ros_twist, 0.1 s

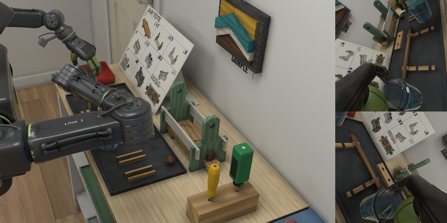R 351 68 128, 8 -15 -99, 86 50 -1, 62, tips 15 11 124, 23 90 128, 6 85 126, -10 42 56, -22 41 51. L 347 400 128, 13 12 -98, -70 71 0, 59, tips 15 -9 124, 24 -82 125, 6 -83 125, -10 -42 56, -22 -42 51. Base. Camera 167 -993 916, 28 77 -57, 94 -33 2

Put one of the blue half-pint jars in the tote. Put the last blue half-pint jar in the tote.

right_twist: {linear: {x: 0.077, y: -0.033, z: 0.063}, angular: {x: 0.00, y: 0.00, z: 0.00}}
right_gripper: {position: 0.047}
right_thumb: {thumb_x: 0.000, thumb_y: 0.000, thumb_z: 0.000}
right_index: {index_x: 0.000, index_y: 0.000, index_z: 0.000}
right_middle: {middle_x: 0.000, middle_y: 0.000, middle_z: 0.000}
right_ring: {ring_x: 0.000, ring_y: 0.000, ring_z: 0.000}
right_little: {little_x: 0.000, little_y: 0.000, little_z: 0.000}
left_twist: {linear: {x: 0.035, y: -0.065, z: 0.063}, angular: {x: 0.00, y: 0.01, z: 0.13}}
left_gripper: {position: 0.044}
left_thumb: {thumb_x: 0.000, thumb_y: 0.000, thumb_z: 0.000}
left_index: {index_x: 0.000, index_y: 0.000, index_z: 0.000}
left_middle: {middle_x: 0.000, middle_y: 0.000, middle_z: 0.000}
left_ring: {ring_x: 0.000, ring_y: 0.000, ring_z: 0.000}
left_little: {little_x: 0.000, little_y: 0.000, little_z: 0.000}
cmd_vel: {linear: {x: 0.000, y: 0.000}, angular: {z: 0.00}}
